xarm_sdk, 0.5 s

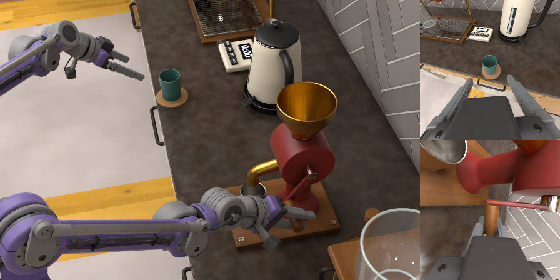R 525 -433 105, 67 -45 -59, 42 -42 80, 24. L 698 182 158, 64 -30 -71, -43 -90 0, 80. Camera -265 -761 1204, 57 41 -71, 55 -83 -4
right.set_servo_cartesian([525.4, -433.4, 104.8, 126.2, -5.4, 52.4])
right.set_gripper_position(253)
left.set_servo_cartesian([698.4, 181.7, 157.6, -179.7, -45.1, -25.4])
left.set_gripper_position(850)

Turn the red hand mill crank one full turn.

right.set_servo_cartesian([596.2, -503.8, 107.0, 126.5, -5.3, 52.4])
right.set_gripper_position(219)
left.set_servo_cartesian([699.3, 180.8, 157.1, -179.8, -45.0, -25.4])
